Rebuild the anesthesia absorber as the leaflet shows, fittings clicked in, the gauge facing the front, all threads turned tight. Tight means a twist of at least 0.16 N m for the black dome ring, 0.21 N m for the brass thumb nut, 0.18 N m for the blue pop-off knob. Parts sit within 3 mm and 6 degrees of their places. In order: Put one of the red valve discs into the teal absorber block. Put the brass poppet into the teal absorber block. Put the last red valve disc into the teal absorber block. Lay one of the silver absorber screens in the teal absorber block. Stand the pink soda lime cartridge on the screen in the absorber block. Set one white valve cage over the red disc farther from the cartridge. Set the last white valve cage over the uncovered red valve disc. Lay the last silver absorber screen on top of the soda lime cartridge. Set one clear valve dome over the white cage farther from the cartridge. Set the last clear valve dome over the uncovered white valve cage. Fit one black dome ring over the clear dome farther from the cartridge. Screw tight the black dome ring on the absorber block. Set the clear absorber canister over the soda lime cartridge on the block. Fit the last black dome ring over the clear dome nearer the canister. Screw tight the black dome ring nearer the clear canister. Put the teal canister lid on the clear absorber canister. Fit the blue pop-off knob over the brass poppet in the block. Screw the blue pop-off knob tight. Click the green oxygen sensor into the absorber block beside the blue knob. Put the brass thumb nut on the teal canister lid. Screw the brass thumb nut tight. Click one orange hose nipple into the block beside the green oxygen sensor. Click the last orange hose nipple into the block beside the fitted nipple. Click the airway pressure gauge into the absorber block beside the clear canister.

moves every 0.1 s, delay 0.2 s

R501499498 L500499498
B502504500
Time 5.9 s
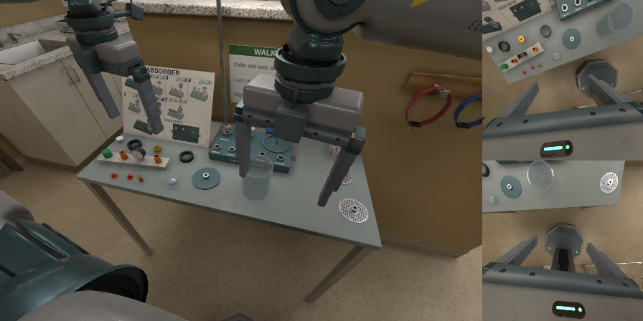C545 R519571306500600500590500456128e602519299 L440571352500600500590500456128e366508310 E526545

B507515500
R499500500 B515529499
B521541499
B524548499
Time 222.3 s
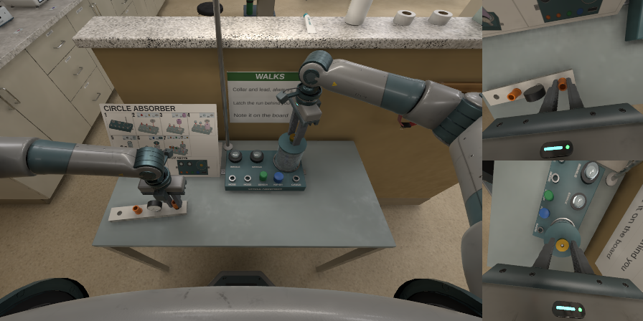C555 R550642372500600500480500598041e620574323 L443676325500600500600500499021e366579307 E500555

R508476495500486500500 L551469521
R515479490500476500500 L558476518
R529488482500465500500 L563483515e555499541
R541494474500456500500 L565487514e558501538
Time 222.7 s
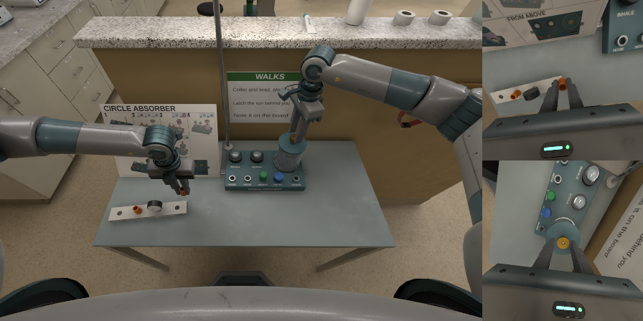C555 R550637372500600500475500597041e621571323 L453664332499600500600501499021e374574316 E500555

R552499469500451500500 L566491514e561502535
R556502466500449500500 L567494513
R558504466500449500500 L566499515
R558505466500448500500 L564503517501500499500
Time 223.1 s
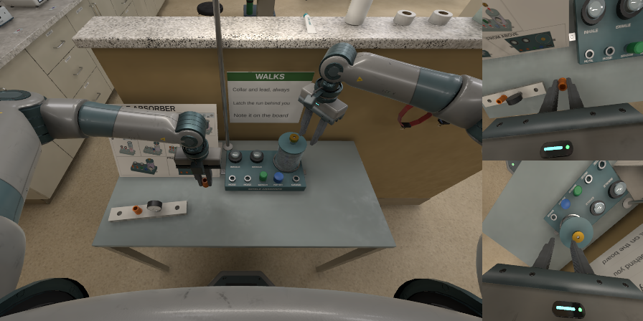C555 R561635365500600500436500577041e631568316 L474660337499600500600501499021e392574328 E500555

R557505466500448500500 L560510520
R557505465499447500500 L555516522
R557505465499447500500 L545521522
R556505466500447499500e532488448 L534522520
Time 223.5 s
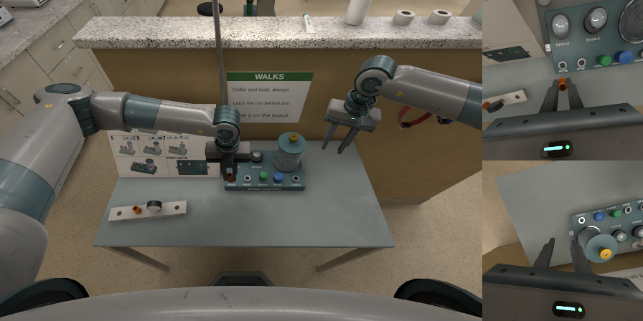C555 R580637354500600501404500530041e646566300 L494660343499600500600501499021e411577336 E500555

R549504470500452499500 L520516514
R540503475500459500500 L509509507
R526501483500473500500
hold
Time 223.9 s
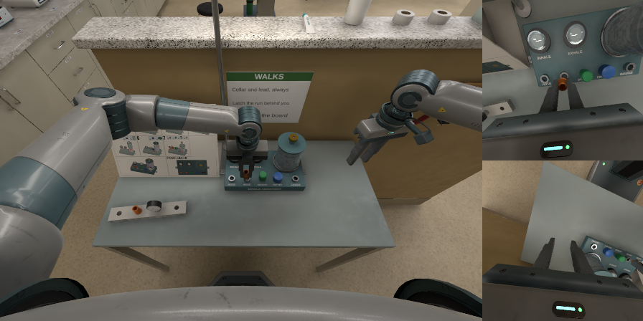C555 R598639344500600500404500473041e656562283 L507667350499600500600501499021e425581338 E500555

hold
hold
hold
hold
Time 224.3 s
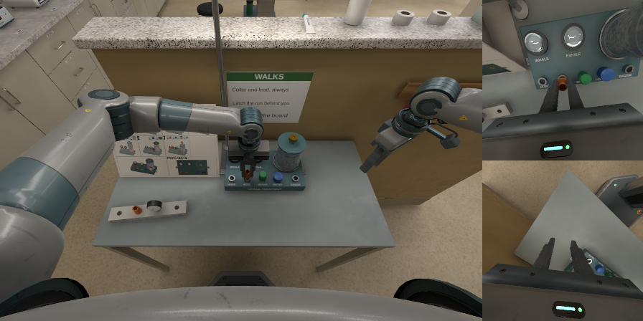C555 R605639340500600500413500451041e660561276 L508668351500600500600500499021e426582338 E500555

hold
hold
R498498499 L498499499
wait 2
R498499499
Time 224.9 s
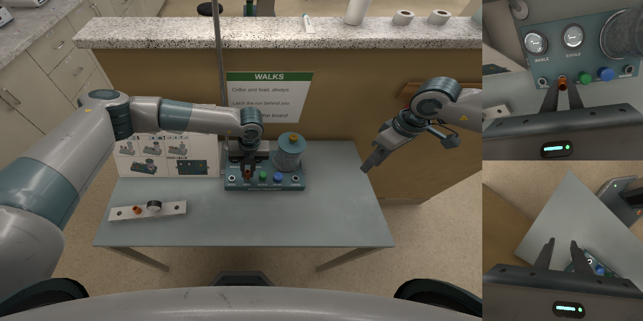C555 R605639340500600500413500451041e660561276 L508668351500600500600500499021e426582338 E500555

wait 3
L499502500
L500505500
L500510500
L500512499
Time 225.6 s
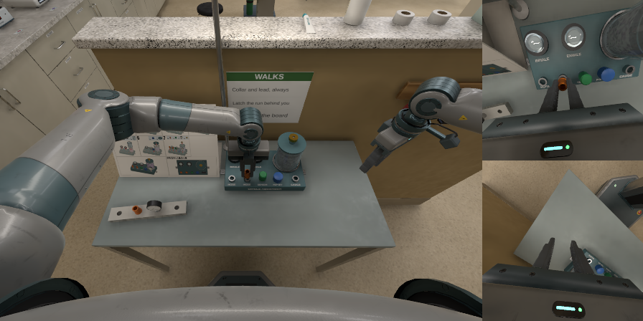C555 R605639340500600500413500451041e660561276 L507668351500600500600500499021e425582338 E500555

L499516499
L499518499
L499520499
L499522499
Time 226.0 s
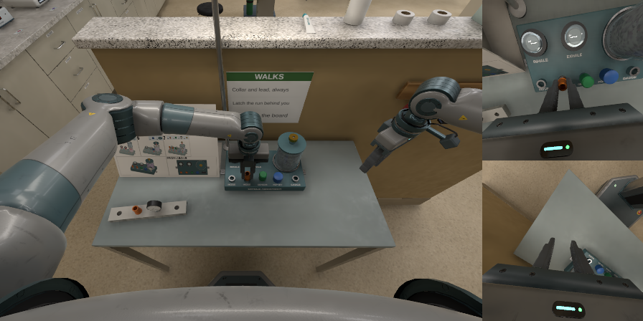C555 R605639340500600500413500451041e660561276 L508673351500600500600500499021e426584338 E500555

L499523499
hold
hold
hold
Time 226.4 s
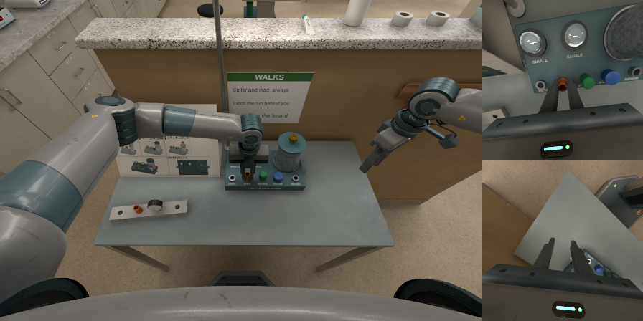C555 R605639341500600501413500451041e660561278 L508674353500600501600500499021e427586339 E500555

hold
hold
L499510499
L499501499
L499497499
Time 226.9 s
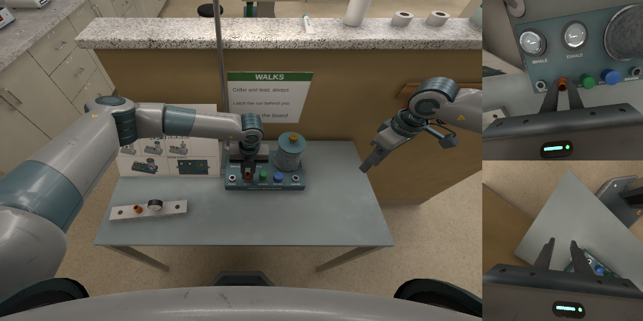C555 R605639341500600500413500451041e660561278 L508674353500600501600500499021e428586339 E500555

L499496499
hold
hold
hold
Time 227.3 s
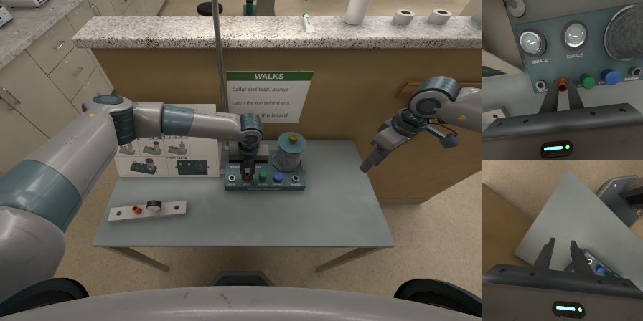C555 R605639340500600500413500451041e660561276 L508673351500600501600500499021e426585337 E500555

hold
hold
L500497499499500500514
L500498499499501500500
L499500498
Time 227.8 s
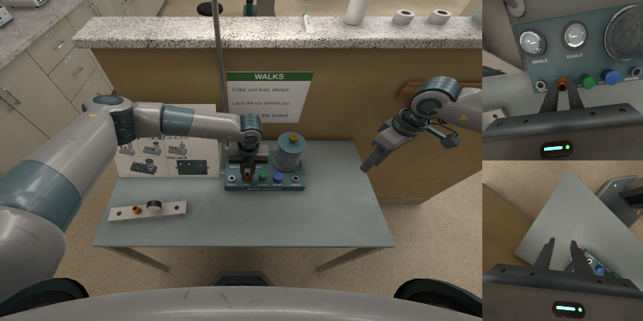C555 R605639340500600500413500451041e660561276 L508674351500600501600500499021e426585337 E500555

L498500498500502500500
L498489498
L498474499
L497458498500500500500
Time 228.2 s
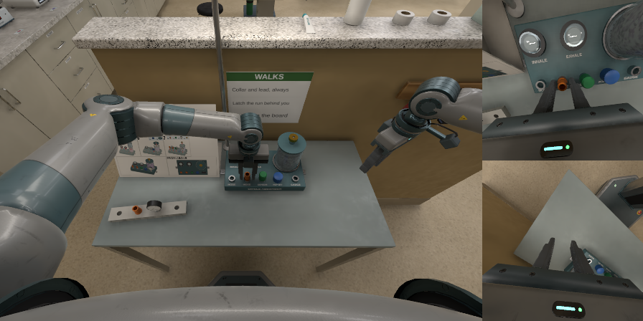C555 R605639340500600500413500451041e660561276 L508673351500600500600500498035e426585337 E500555

L493449496500499500500
L483450492
L470457488
L454471484
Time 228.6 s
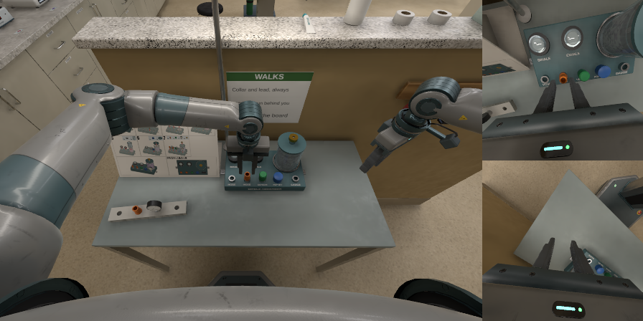C555 R605639340500600500413500451041e660561276 L507660350500600501600500498035e424579339 E500555

L441483481499499500500
L433495478
L430501478499499501505
L429506477
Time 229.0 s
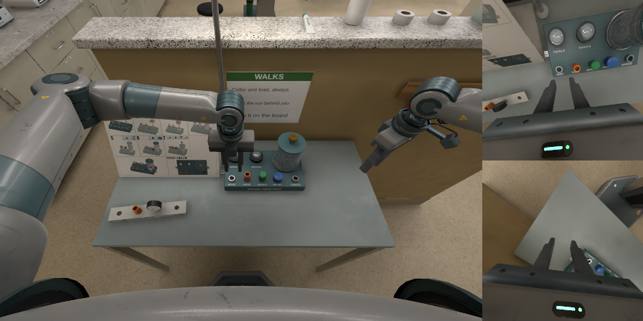C555 R605639340500600500413500451041e660561276 L492651346500600501600500498035e411572338 E500555

L429508478500500501500
L430509478
L430509477
L430509477e440494455
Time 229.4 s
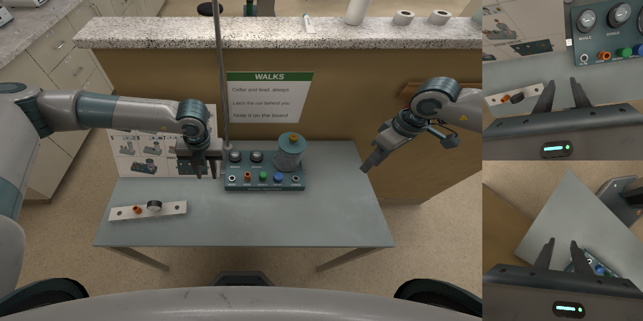C555 R605639340500600500413500451041e660561276 L470653339500600500600500499040e390571329 E500555

L429509477e442492451
L429509478e444491447
L429509478e446490443
L430509478
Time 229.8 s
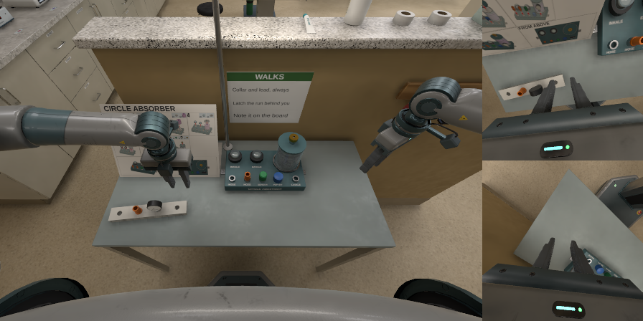C555 R605639340500600500413500451041e660561276 L448656333500600501600500499040e370570314 E500555

L430509478
L430511478
L432514479
L441518482
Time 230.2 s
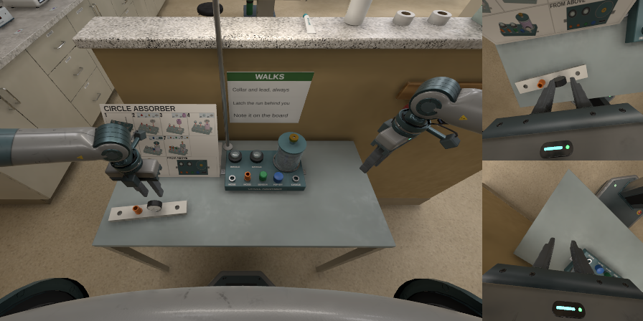C555 R605639340500600500413500451041e660561276 L425659326500600500600500499040e353567295 E500555

L454522486
L474526493
L492527499
L502520502500499500500
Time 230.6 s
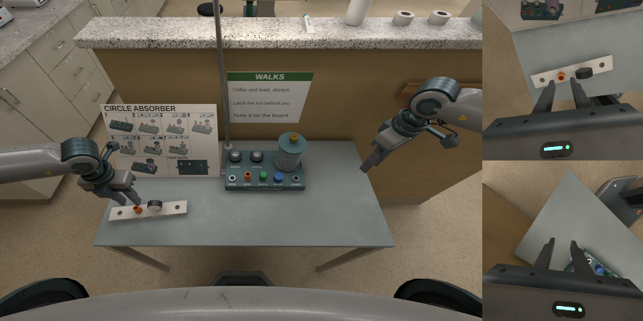C555 R605639340500600500413500451041e661561276 L407666321500600500600500499040e343565278 E500555

L504511502
hold
hold
hold
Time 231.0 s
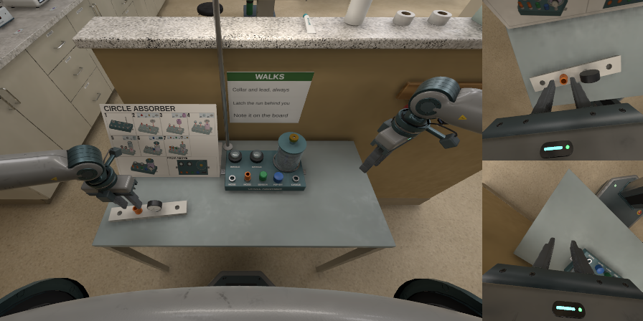C555 R605639340500600500413500451041e660561276 L406672321500600500600500499040e343567277 E500555

hold
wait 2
L501500500
hold
hold
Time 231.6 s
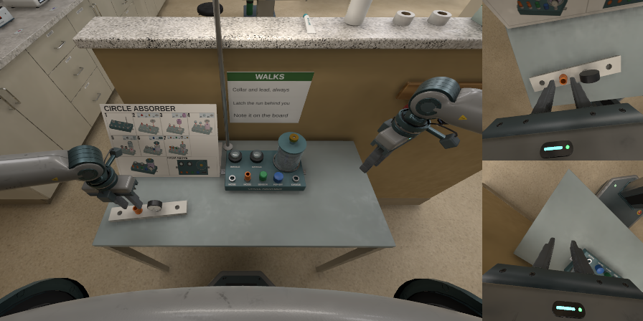C555 R605639340500600500413500451041e660561276 L407672321500600500600500500040e344567278 E500555

hold
L500508499
L500517498500500500492e504504508
L501524497e506510509
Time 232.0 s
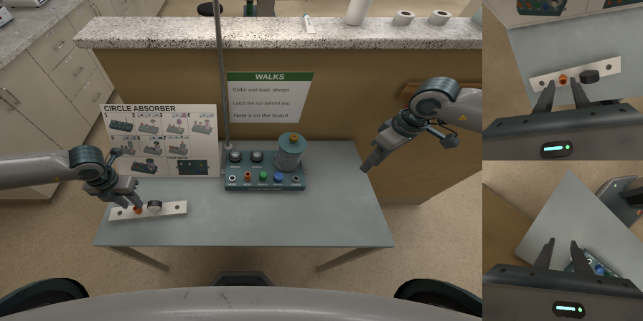C555 R605639340500600500413500451041e660561276 L407672322500600500600500500040e344568278 E500555

L500525498e506510509
L500519498
L500512498
L500505499
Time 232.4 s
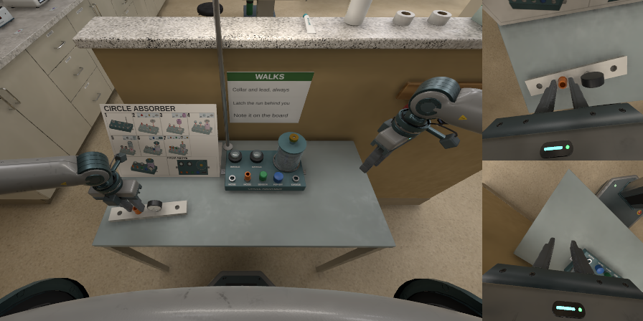C555 R605639340500600500413500451041e660561276 L407679321500600500600500500032e345570280 E500555

hold
hold
L500499499500500500481
hold
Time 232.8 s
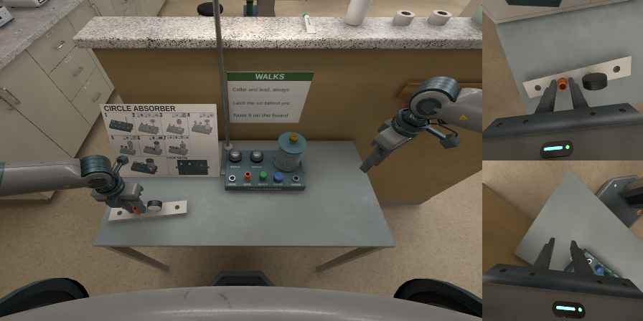C555 R605639340500600500413500451041e660561276 L407682321500600500600500500032e346571281 E500555

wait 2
L500498500
L501487501
L503474503
L507458508
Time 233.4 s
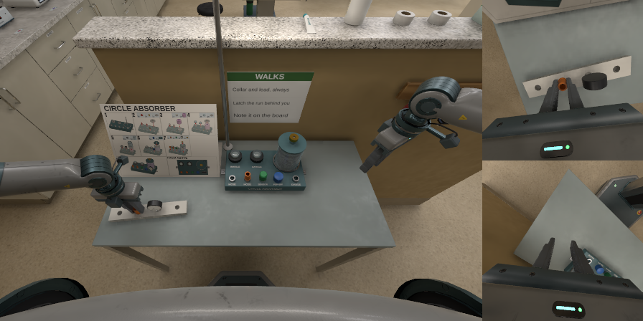C555 R605639340500600500413500451041e660561276 L407682321500600500600500499021e346571281 E500555

L512448514
L519443519
L527444522
L538453523e517487537
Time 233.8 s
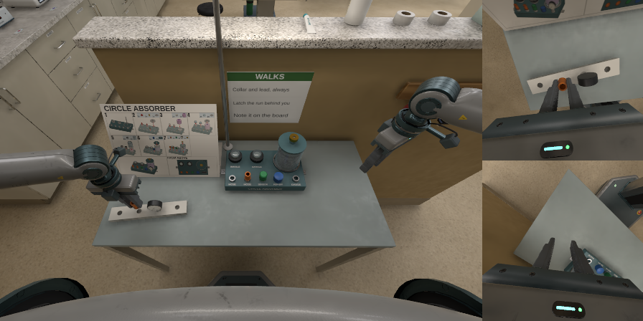C555 R605639340500600500413500451041e661561276 L409671324500600500600500500021e345567281 E500555

L548463523e526492548
L557475522e533497555
L562485521e540503558
L565492519e546507558
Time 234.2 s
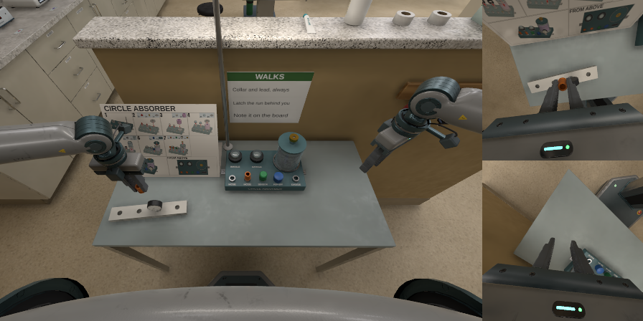C555 R605639340500600500413500451041e661561276 L420655331500600500600500500021e349563290 E500555

L566497518e550509556
L567501518e552512552
L566505517e555511549
L566509517
